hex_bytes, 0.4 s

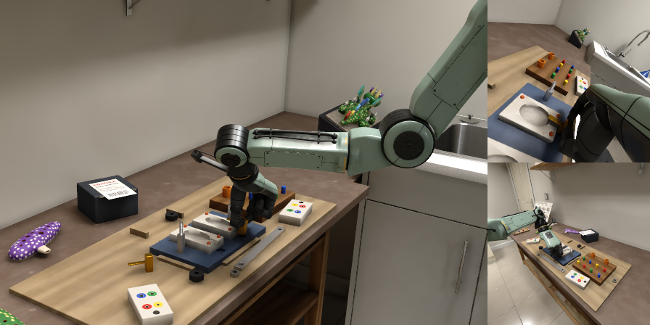R 35 622 1322, -9 100 2, 60 4 80, 3, tips 22 39 128, 24 68 130, 8 54 76, -13 52 68. Base. Camera 1477, 2 33 94, 100 -5 0

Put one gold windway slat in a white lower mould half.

7F480883E841832808FFF800800800800800800800800800800800800800800800
